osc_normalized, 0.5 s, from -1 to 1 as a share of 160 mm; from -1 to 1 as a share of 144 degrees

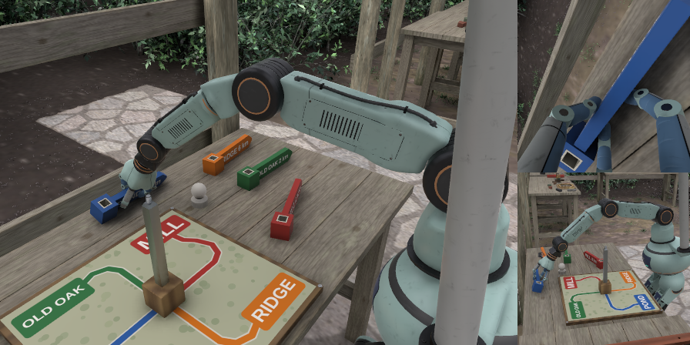R 769 114 778, 58 4 -81, -81 -4 -58, 38, tips 0 -12 149, 30 18 148, -29 18 148. Base. Camera -99 651 1434, 51 -68 -52, -80 -60 1

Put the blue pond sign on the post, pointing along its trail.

[-0.142, 0.101, 0.372, 0.071, 0.026, -0.086, 0.68, 0.000, 0.000, 0.000, 0.000, 0.000, 0.000, 0.000, 0.000, 0.000, 0.000, 0.000, 0.000]
